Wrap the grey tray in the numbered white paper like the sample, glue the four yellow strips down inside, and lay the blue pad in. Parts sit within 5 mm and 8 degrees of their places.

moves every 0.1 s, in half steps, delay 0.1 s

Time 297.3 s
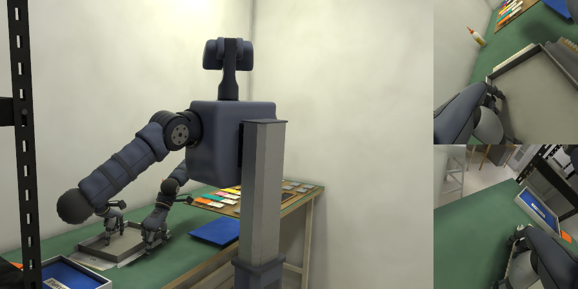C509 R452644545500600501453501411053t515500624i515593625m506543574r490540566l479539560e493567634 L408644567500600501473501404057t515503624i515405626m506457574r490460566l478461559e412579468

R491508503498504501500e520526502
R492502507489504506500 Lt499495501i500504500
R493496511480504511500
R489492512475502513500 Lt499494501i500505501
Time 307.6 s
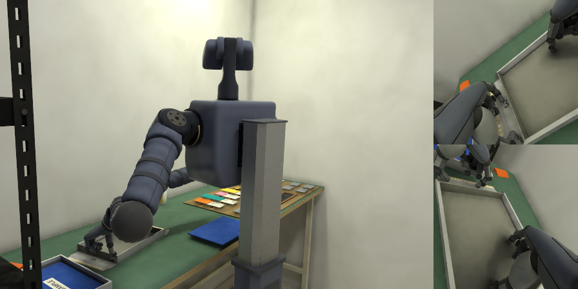C509 R423644575499600500403499475054t515500624i515594625m506544574r490541566l479540560e507582634 L408643525499600501588501452040t515491615i515416616m506456574r490460566l478461559e454574437

L466502488504524507500
L469502489504526507500
Rt500499500 L471502489504526507500
Rt500500501i500498500 L473502490504522507500
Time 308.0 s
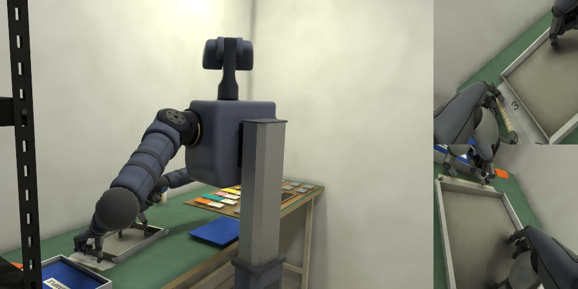C509 R423644575499600499403499475058t515496624i515594625m506544574r490541566l479540560e507582634 L401643522495600504579506439040t515491615i515416616m506456574r490460566l478461559e448567435

Rt500501501 L478502492504518505500
Rt500502501i501498501 L484502495503514503500
Rt500503500 L489502498
Rt500504500i501497501 L496502499500502500500
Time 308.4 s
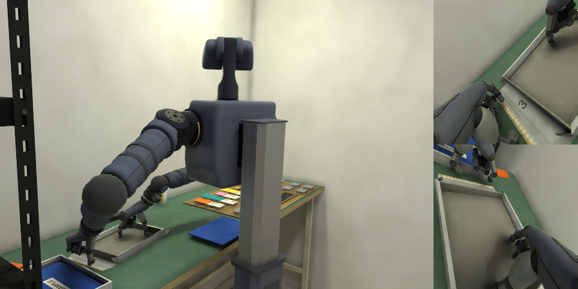C509 R423644575499600500403499476057t515496624i515594625m506544574r490541566l479540560e507582634 L396643520492599508568511428040t515491615i515416616m506456574r490460566l478461559e442560433

hold
Rt499505500
hold
Rt499506501i500496501 L501506502
R503512503t499507501 L501516504
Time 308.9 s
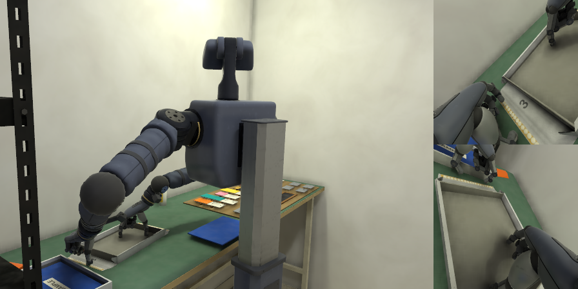C509 R423644575499600499403499476057t515497624i515595625m506544574r490541566l479540560e507583634 L396644520492599508568511428040t515491615i515416616m506456574r490460566l478461559e442559433

Ri500495501 L499516504
Rt500507501 L500510506
Rt500508501i501494500 L503504508
L503504509
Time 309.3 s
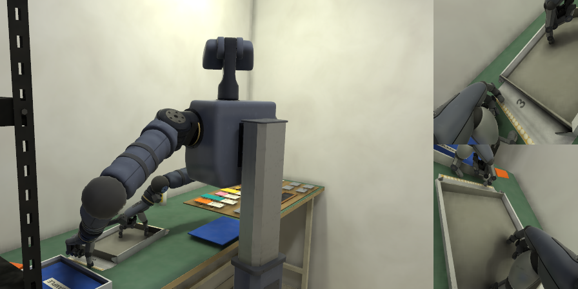C509 R424644575499600499403499476057t515497624i514595626m506544574r490541566l479540560e507582634 L396646521492599508568511428039t514490615i515416616m506456574r490460566l478461559e442562434

Rt499509501i501494500 L503504509
Rt500509501
Rt500510501 L501498504
Ri501495501 L499492503t504500501
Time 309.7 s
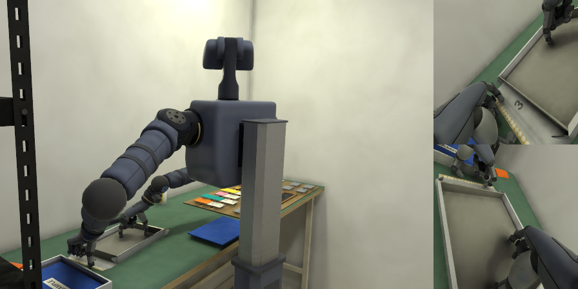C509 R424644575499600500403499476056t515498624i515593625m506544574r490541566l479540560e507582634 L397646522492599508568511428040t512491615i515416616m506456574r490460566l478461559e442563435

Rt500511501 L499486504
L503482508t504500500
L505478509t505500500e495488497
Rt500510501 L506478513e497492497
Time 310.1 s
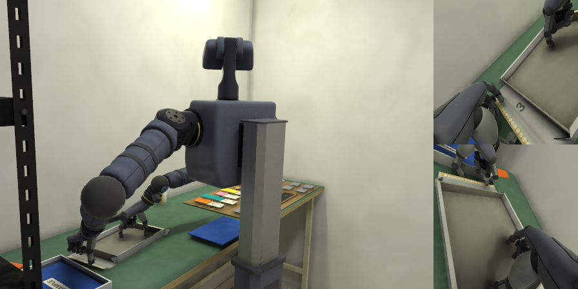C509 R424644575499600500403499476054t515500624i515593625m506544574r490541566l479540560e507582634 L397643523492599508568511428040t513491616i515416616m506456574r490460566l478461559e442561434

Rt499509501 L505480515503500501500t503500500e501498497
L506480519e500502500
L508484518501500502500t500499500e501506502
Rt499507500i501497501 L509488520i500499501
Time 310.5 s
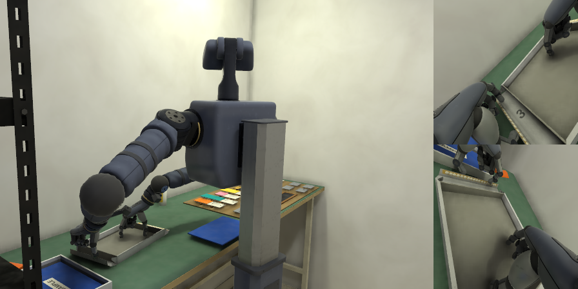C509 R424644575500600500403499476050t515503625i515592625m506544574r490541566l479540560e507582635 L399638526491599509568513428040t517491616i515416616m506456574r490460566l478461559e441561434

Rt499506500 L499488504499490498500t499502504i500497504
Rt499505500i500498500 L487486479496476495500t499503505i500498503
Rt499504500i500499500 L479494463493468492500t499505506i500496507
Rt499502500 L478508459493468492500t500503505i500500505
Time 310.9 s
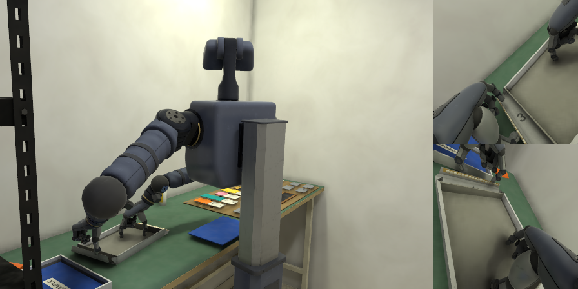C509 R424644575499600499403499476048t515504625i515591626m506544574r490541566l479540560e507582635 L398635524493600506576510436044t516493620i515413620m506456574r490460566l478461559e444562434

Rt499501500 L480524467493472492500t498505503i501495503
Ri501500500 L484538478494474489500t500504502
Rt499500500i500501500 L489532487496482493500
Rt499499500 L496516495
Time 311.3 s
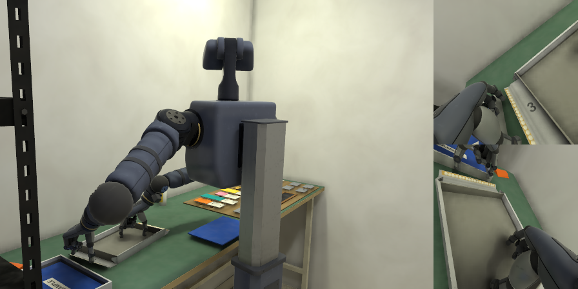C509 R424644575499600500403499476048t515504624i515591626m506544574r490541566l479540560e507583635 L395640518498600501587502451052t515499624i515408625m506456574r490460566l478461559e446566435

Rt499499500
Rt499498501i500502500
Ri500503500
Rt500497500
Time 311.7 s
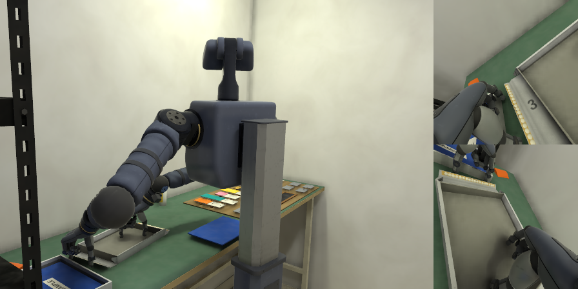C509 R423644575499600499403499476049t515504625i515592626m506544574r490541566l479540560e507582634 L394642517499600500589501454053t515500625i515407625m506456574r490460566l478461559e446568435

Rt500496499
Rt500496499 L501498502
Rt500496499i500500499
Rt500495499i500499499
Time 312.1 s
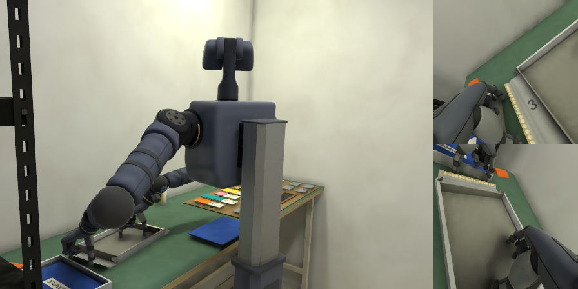C509 R423644575500600500403499475051t515503624i515594626m506544574r490541566l479540560e507582634 L394642517499600500589501454053t515500625i515407625m506456574r490460566l478461559e446568435

hold
Rt500494500
L501502502499500498500
L499512504498502494500e479494505
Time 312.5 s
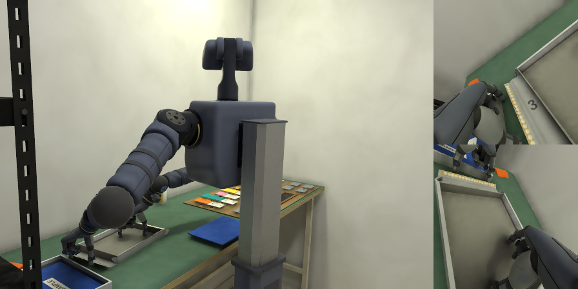C509 R423644575500600500403500475051t515502624i515593625m506544574r490541566l479540560e507582634 L394642517499600500589501454053t515500625i515407625m506456574r490460566l478461559e446568435

Rt500494500 L500518506496504495500e475496506
Rt500494499 L501512508500504500500
Ri500500501 L505504509504504507500
L510496509510504516500
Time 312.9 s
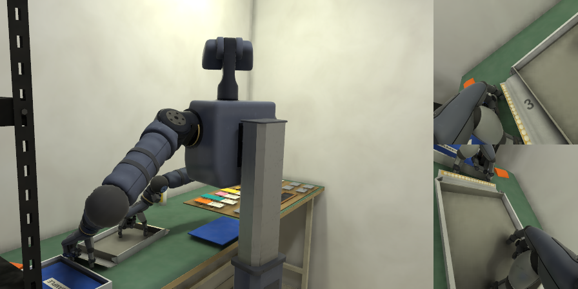C509 R423644575499600500403499475055t515498624i515593625m506544574r490541566l479540560e507582634 L394645519500600500588500452053t515500625i515407625m506456574r490460566l478461559e443567436

Rt500499500 L511492509511502521500
L512490511513500525500i500500501
Rt499500500 L512490517513500527500
Rt500501500 L513490521515502527500
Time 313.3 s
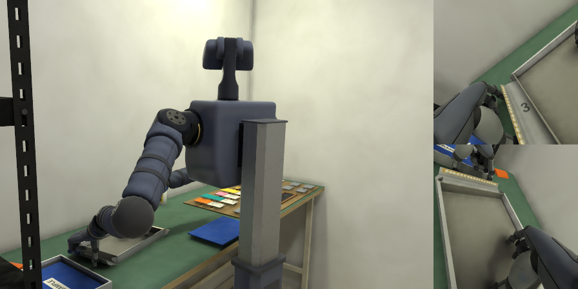C509 R423644575499600499403499475056t515497624i515593626m506544574r490541566l479540560e507583634 L397643521484598509585518452054t515500625i515406625m506456574r490460566l478461559e457573436

L513490521513504521500
Rt500502500 L509486520504508507500
Rt500502501 L505482521496508493500
Rt500502501 L504484524491506486500
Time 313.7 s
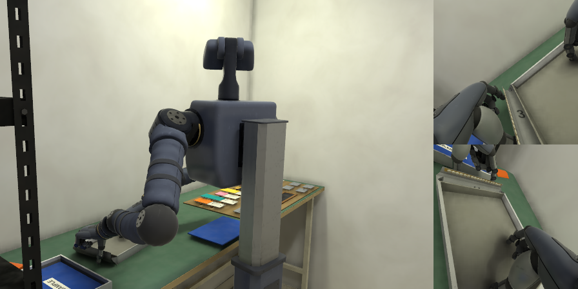C509 R424644575499600499403499475056t515498624i515594626m506544574r490541566l479540560e507583634 L399639526474595516581530449054t515500625i515406626m506456574r490460566l478461559e470579439

Rt500503501 L506486525489506487500e430486494
L511490526489508493500e448494501
Rt500505501 L513498525491512499500e462500506
Rt500505500i500499500 L510506522489520498500
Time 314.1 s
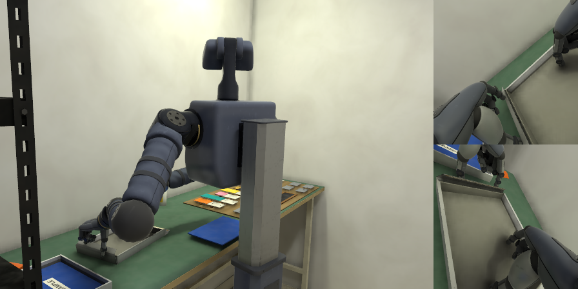C509 R423644575499600499403499475056t515498624i515594626m506544574r490541566l479540560e507583635 L401637531481598510580521443054t515500625i515406626m506456574r490460566l478461559e457576438

L504510518484528495500
Rt500505500i500498500 L498514513479522488500t500499500i500501500
L497516509475512483500t500493501i500506501m500500498r500500499l500500499
Rt500506501i500497500 L496514506475500481500t500488501i500512501m500500497r500500497l501500497
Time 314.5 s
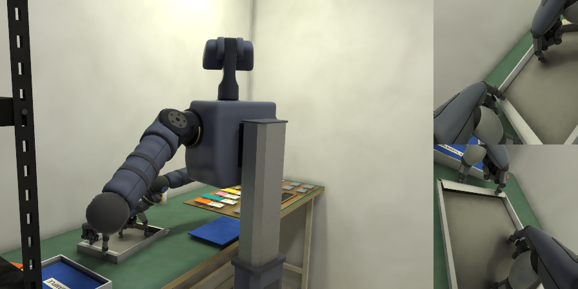C509 R424644575499600500403499475056t515498624i515594625m506544574r490541566l479540560e507583635 L403640534490599496570505428051t515498625i515408626m506456574r490460566l478461559e438572441

Rt500507501 L492512503477490480500t500487500i500512500m500500497
L493508498485484486500t501491500m500500497r500500497l501499497
Rt500508501 L495504497493482492500t501497500i500501500m500500497r500500497
L497504497497486497500t502502500i499498500m500500497r500500497l500500498
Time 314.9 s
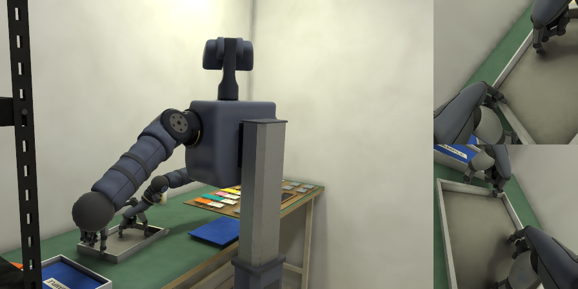C509 R424644575499600499403499475056t515498624i515594625m506544574r490541566l479540560e507583634 L402641534500599484575490435038t513489625i516417626m506456570r490460562l479460556e432575446

Rt500508501i500496501 Lt503504500i499497500m500500497r500500497l500500498
Lt503505500i498495500m500500497r499499498l500499498
Rt500508501 L497502497499498498500t504506500m500500499r499499500l500499500
Li498495499m500500502r500499502l500500502
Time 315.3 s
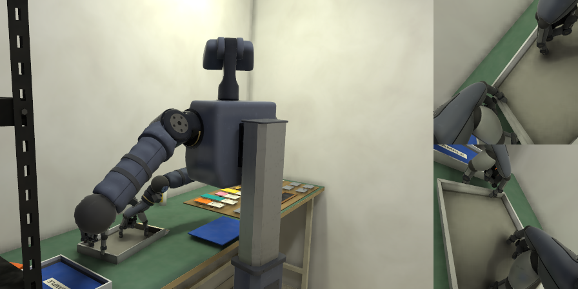C509 R424644575499600499403499475055t515499624i515594625m506544574r490541566l479540560e507582635 L402641533501599484577489437042t512492625i517414627m506456566r490459559l479459553e432576447

Lt503504500i498495499m500500503r500500503
Rt500509501 Lt502504500m500500503r500500503l501501502
Lm500500503l501501502
Ri501496501 Li498496499r500500502
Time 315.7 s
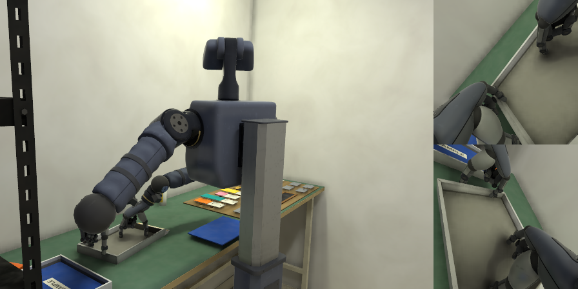C509 R424644575499600499403499475055t515499624i515594625m506544574r490541566l479540560e507582635 L403641533502599484577488437047t513496625i517412626m506456570r490459562l479460556e432576447

Lm500500502l500500502
Rt500509501
Ri501495500 Li498496500m500500501r500500501
Rt500509500
Lm500500501
Ri500497500 L496498499501500502500
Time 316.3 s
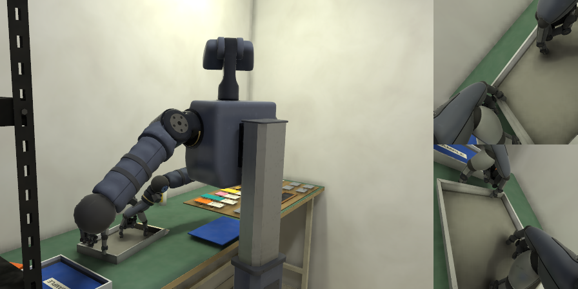C509 R424644575499600500403499476051t515501624i515592625m506544574r490541566l479540560e507582635 L403641533502599484577488437049t513497625i517410626m506457572r490459565l479460558e432576447

L495484497504510505500t502502499i499497499r500500501e489470487
R501508504t500503501i500500501 L495468497508516506500t502504499i499495499m500500501l500501501
R501490504t499502501i500501501 L499456498512514504500t501504500r500500501
R501466504t499500501i500502501 L502456499511508502500t500503500i499497500m500500501
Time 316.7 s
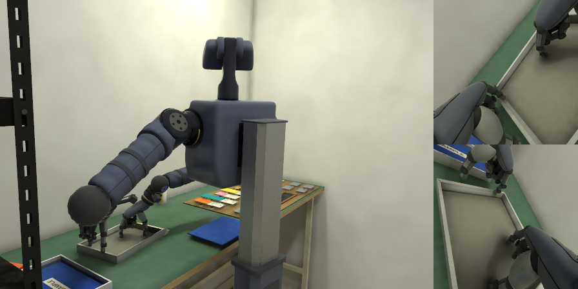C509 R424644575500600500403500475049t516504625i515592626m506544574r490541566l479540560e507582635 L402637533498599488572493431054t515500624i516406625m506457574r490460565l479461559e430570444

R500442500t500496500i500502500 L501474502507502502500
R504436501500504500500t500500499i500497499 L504488505503502501500i500501500
R520462508500514500500t501504495i500491492 L510484516502508499500t500494501i500508501m500500499
R533490516500526500500t500507492 L513478527504514499500t500497500i500502500m500500501
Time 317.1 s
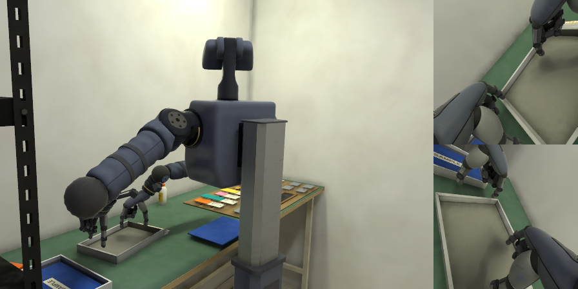C509 R425632576499600500402499480046t516505624i515588624m506544574r490541566l479540560e508579638 L403630534497600493569497427054t515501625i515407626m506457574r490460566l478461559e429564441

R541502520500532500500t500508499i500494502m500500499r500500499l500500499e532520506 L515482533506516498500t500492501i500506501m500500499r500500499
R540502518500532500500t499499499i499501499m500499500r500499500l500499500 L518490534506518498500t500502500i500498500m500500501r500500501
R540504518502530499500t500500497i500499498m500499500 L518498536506518498500t500502499i500498499r500500501
R540504518502530499500t500509496i501491497m500500499r500500499l501500499 L516506535505516496500t500503499i500497499
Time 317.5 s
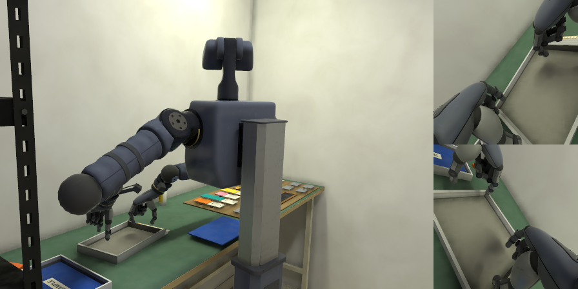C509 R433632580499600500400499502039t515509621i515584621m506543574r490540566l478539560e513583639 L406628541497600496560499420050t515498625i515409626m506457574r490460566l478461559e425563443

R539504516499532498500t500500496i500500496m500501500r499500500l501500500 L515516533505516496500
R539504516499532498500t500502500i500497499m500501500 L515526531506516498500
R540502518502532499500t501508499i501492498m500500497r500500498l500500498 L511538521504510499500
R540504518502530499500t500497499i500503499m500500501r500500501l500501500 L506548511502506499500
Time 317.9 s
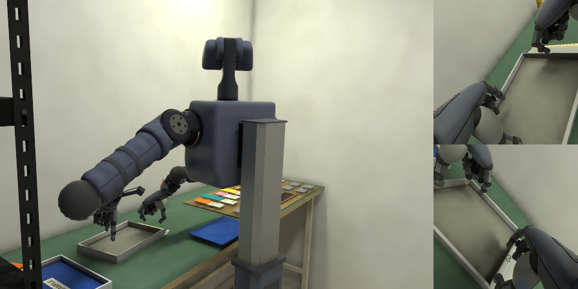C509 R442633584500600500403500526034t515513617i515580618m506544574r490540566l479539559e520588638 L410632548499600500550500413053t515499624i515407625m506457575r490460566l478461559e424568447

R539516516500528500500m500500501r500500501l500500501e526516495 L504552505
R532524513500524500500i499508499m500500502 L501550502
R517522507500514500500 L500538500
R505516503 L500526500
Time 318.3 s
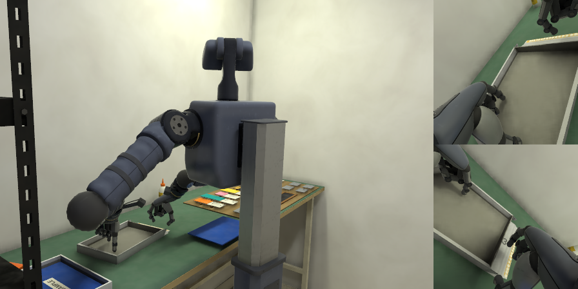C509 R450636587499600500410500544039t515510616i515584617m506544574r490540566l479539560e527592637 L410643549500600500548500412053t515500624i515407625m506457575r490460566l478461559e427575449

R500508500
L501510496
hold
R498500501 Lt501498501
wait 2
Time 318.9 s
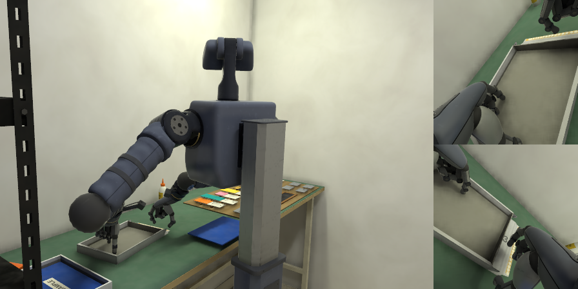C509 R450638587499600500411500545040t515509616i515584616m506544574r490540566l479539560e528593636 L410644550500600500548500412054t514500625i515407625m506457575r490460566l478461559e428577450

Lt501498500
R499500503 Lt502498500
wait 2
R499502498
R497512499
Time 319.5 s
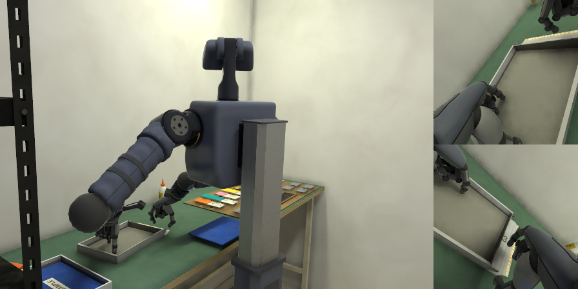C509 R450638588499600500411500545040t515509616i515584616m506544574r490540566l479539560e528593636 L410644550500600500548500412054t515500624i515406625m506457575r490460566l478461559e428577450

R498522501
R498524501
R496518499
R483510506
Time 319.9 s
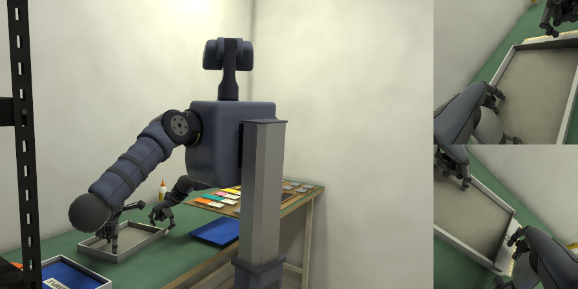C509 R450642587499600500411500545040t515509616i515584616m506544574r490540566l479539560e528594635 L410644550500600500548500412054t515500624i515406625m506457575r490460566l478461559e428577450

R473504513 Lt502497501
R474500511 Li500501501
R479500505
R483498499 Li500501500
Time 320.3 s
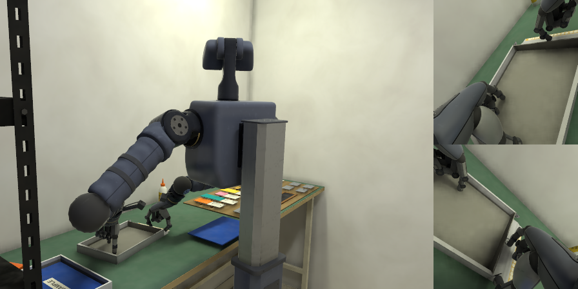C509 R445643589500600500411500545040t515509616i515584616m506544574r490540566l479539560e527593635 L410644550500600500548500412054t515500624i515406626m506457575r490460566l478461559e428577450

R485498499e483492499 Lt501496500i500503500m500500499r500500499
R484500514 Lt500491501i500509501m500500497r500500498l501499498
R479500530 Lt501485501i501515501r500500497
R463500546 Lt501486501i501513501m500500497r500500497l501499497
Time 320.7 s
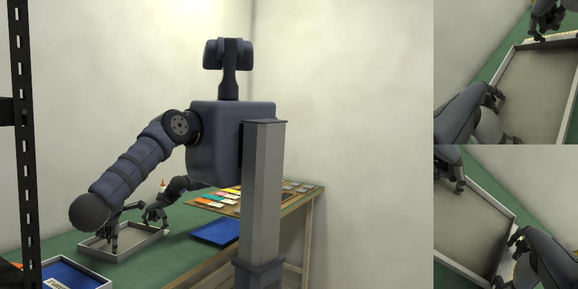C509 R441643591500600500411500545040t515509616i515584616m506544574r490540566l479539560e524591636 L410644550500600501548501412053t515500625i515408626m506457573r490460565l479461558e428577450

R443500555 Lt501488500i501509500m500500497r500500497
R429500553 L499512498t501493500i500503500m500500497r500500497l500500498
R427500548e458476501 Lt501498500i500499500m500500497r500500497l500500498
R438498534 Lt501500500i500497500m500500497r500500497l500500498
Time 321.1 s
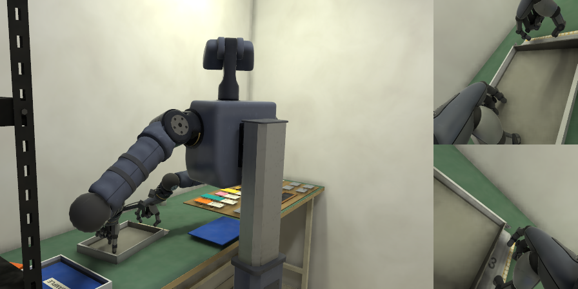C509 R431643601500600500411500545040t515509616i515584616m506544574r490540566l479539560e520589637 L410644550499600501548501412043t515494625i515416626m506456569r490460562l479460556e428577450

R450498521 Lt501502500i500495500r500499498l500499499
R463500504500500500500 Lm500499500r500499500
R475502489 Lt501503500i500494499m500500502r500499502l500500502
R491504480 Lt500503500i500496499m500500503r500500503
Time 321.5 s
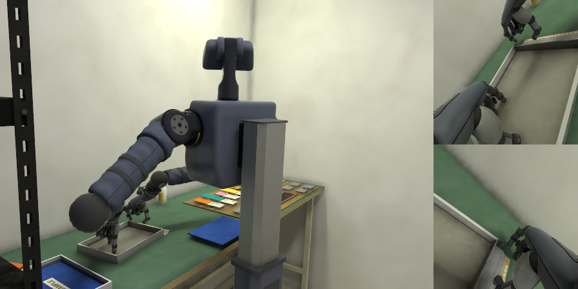C509 R420642606500600500410500545040t515509616i515584616m506544574r490540566l479539560e512585635 L410644550499600501548501412045t515494625i515413626m506456567r490459559l479459554e428577450

R507502477 Lt500503500m500500503l500501502
R515500482 Lt500505500i500497500m500500506r499500502l500500502
R516500490 Lt500506500r499500502l500500502
R512500492 Lt501507499m500500503r500500502
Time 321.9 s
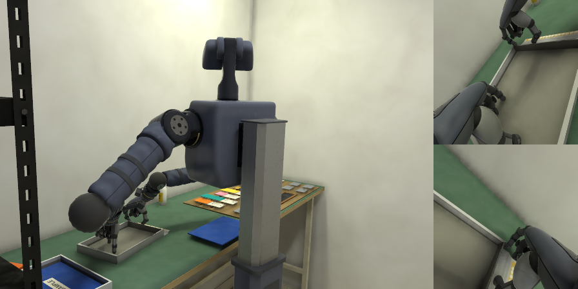C509 R420643602500600500411500545040t515509616i515584616m506544574r490540566l479539560e512587634 L410644550500600500548500412048t515495625i515408625m506456572r490459562l478460556e428577450

R511500488 Lt501508499r500500502l500500502
R508500485 Lt501508499r500500502
R508500487 Lt501508499
R518498498500496500500 Lr500501501l501501501
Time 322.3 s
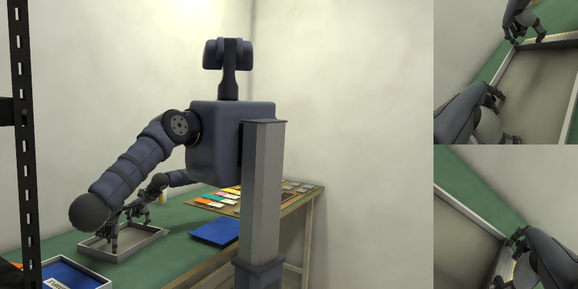C509 R423643600500600500411500545040t515509616i515584616m506544574r490540566l479539560e513588633 L410644550500600500548500412052t515498624i515407626m506456574r490459565l478460559e428577450

R530498513501492502500e528494526
R533500516502484506500e537490536
R532502514503478508500 Lt500502500
R532504513503474508500
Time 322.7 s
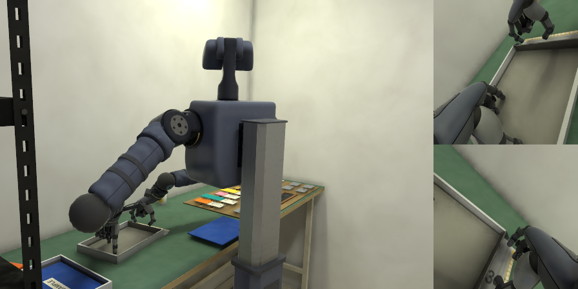C509 R428642601498600501408498539040t515509616i515584616m506544574r490540566l479539560e518587638 L410644550500600501548501412057t515503624i515406625m506456574r490460566l479461560e428577450

R531504511503474508500 Lt500500501i500501500
R528504509500476506500
R526502508500480506500 Lt500499500
R519502506502484506500
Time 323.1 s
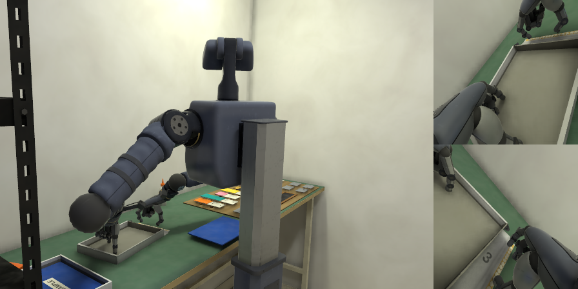C509 R435643604491600501402491518040t515509616i515584616m506544574r490540566l479539560e530584646 L410644550500600500548501412056t515502625i515406625m506456574r490460566l479461560e428577450

R512502504501488504500 Lt500498500i500502500
R505502503
Lt500497500
R500500500
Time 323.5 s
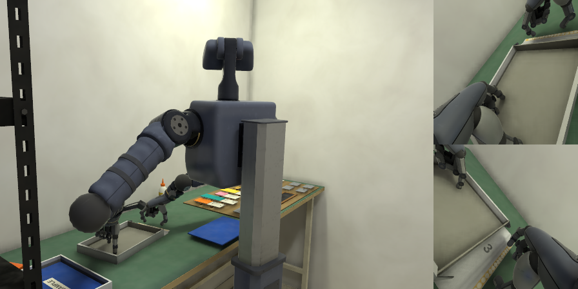C509 R438643605488599501401488511040t515509616i515584616m506544574r490540566l479539560e533583647 L410644550500600500548501412056t515502624i515406625m506456574r490460566l479461560e428577450

Lt500496500
R498502501
R497510499 Lt499495501
R496516495 Li500503501
R498514494
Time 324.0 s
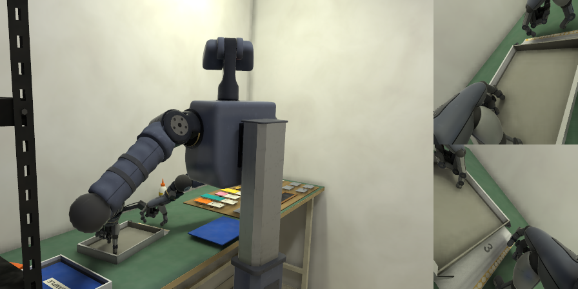C509 R438645604488599501401488512040t515509616i515584616m506544574r490540566l479539560e533584646 L410644550500600500548501412056t515502624i515406625m506456574r490460566l479461560e428577450

R498508494 Lt500494501
R495506491
R494506489t501500500
Rt502500500 Li501503500
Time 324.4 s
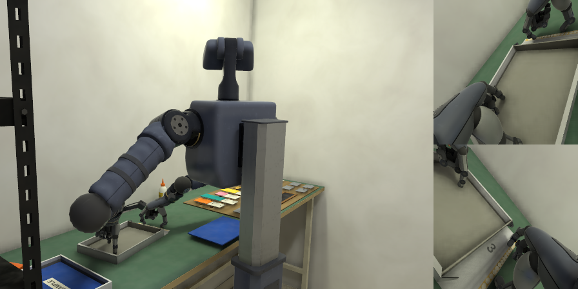C509 R437646603489599501401489512040t513509615i515584616m506544574r490540566l479539560e532585646 L411644550500600500548501412055t515501624i515406626m506456574r490460566l479461560e428577450

R497504497t503500500 Lt500494500
R497498499t504500500 Lt500493500i501503500
R497492499t505500500
R496484495e494490506
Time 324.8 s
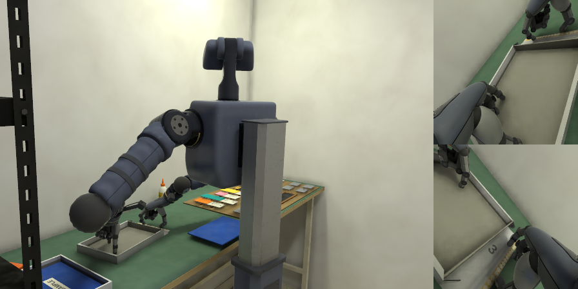C509 R437645603489599501401489511040t513509615i515584616m506544574r490540566l479539560e532585646 L410644550500600501548501412055t515501624i515407625m506456574r490460566l479461560e428577450

R495478491t505500500 Lt500492501
R494478487t505501500
R493478485
R490480484501500502500 Li500503501
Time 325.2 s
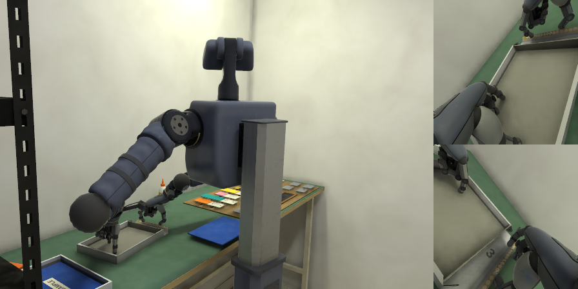C509 R437641601488599501401488511039t516509615i515584616m506544574r490540566l479539560e530583646 L410644550500600500548500412054t515500624i515407625m506456574r490460566l479461560e428577450

R490482482 Lt500493501
R489486480501500502500t499500500
R490488484500502500500t499497503i500503504
R501488508499514496500t499497505i500503505
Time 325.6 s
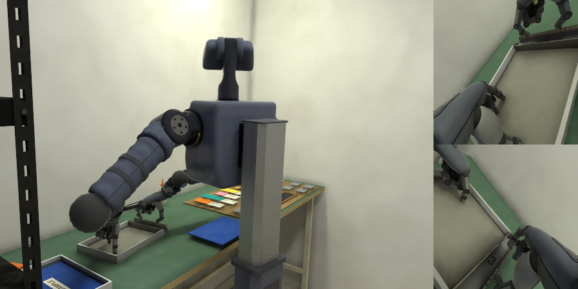C509 R434637597487599502401487511039t517510615i515585617m506544574r490540566l479539560e527584645 L410644550500600501548501412053t515500624i515407626m506456574r490460566l479461560e428577450

R513488532497528492500t499496505i500503505
R519500542499532490500t499496506i500503505
R519514542499532490500t499498504 Lt501493501
R513530533496528489500t500497502i500504502e503506495
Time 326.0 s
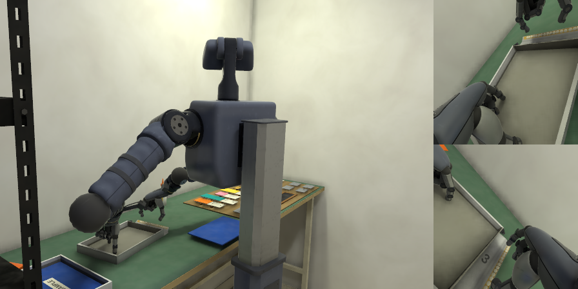C509 R437635602492600502404492528047t515504622i515590623m506544574r490540566l479539560e528585645 L410644550500600501548501412053t515500624i515407626m506456574r490460566l479461560e428577450

R507538521496522489500t502497501 Li501502500
R501526510498512494500
R499510504499504498500t499498500
hold
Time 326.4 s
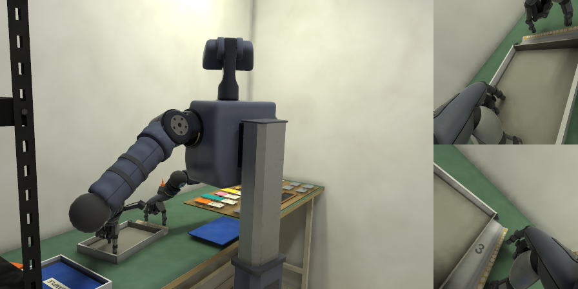C509 R440642607499600500410499543053t517501625i515594625m506544574r490540566l479539560e529586643 L410644550500600500548500412053t515500624i515407625m506456574r490460566l479461560e428577450

Li500502500
R497502499
R497510497499498496500
R494518496498496494500
